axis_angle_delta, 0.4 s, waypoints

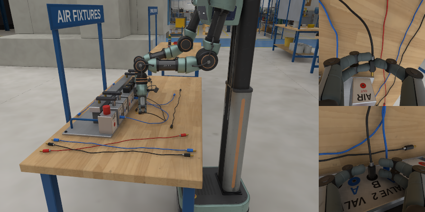R 493 -152 34, 4 29 -96, 16 94 30, 23, tips 0 -21 129, 12 20 131, -12 20 131. L 444 271 95, -2 24 -97, -7 97 24, 4, tips 0 12 129, 12 -8 131, -12 -10 131. Base. Camera 379 1412 584, -1 -93 -37, -100 2 -1

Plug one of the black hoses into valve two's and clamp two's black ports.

right position: -1.8 -0.6 5.7; gripper: 2.3; thumb: 0.0 0.0 0.0; index: 0.0 0.0 0.0; middle: 0.0 0.1 0.0
left position: 0.0 0.0 0.0; gripper: 0.0; thumb: 0.0 -2.5 -2.1; index: 0.0 2.2 -1.5; middle: 0.0 2.3 -1.6
base: 0.0 0.0 0.0
